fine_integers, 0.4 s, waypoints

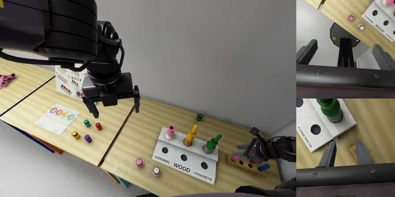R 287 -492 997, 35 21 -91, 53 -85 0, 37. L 374 39 1337, 0 0 -100, 0 -100 0, 110. Base. Camera 131 -17 1652, 65 -11 -75, -16 -99 0
28697,-49241,99721,-28522,-8184,-6075,3718,37366,3875,133658,-31393,5,30,11000,0,0,0

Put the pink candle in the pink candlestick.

25789,-55558,94243,-28200,-7723,-7329,3718,37408,3945,133638,-31399,1,15,11000,8,-2,1
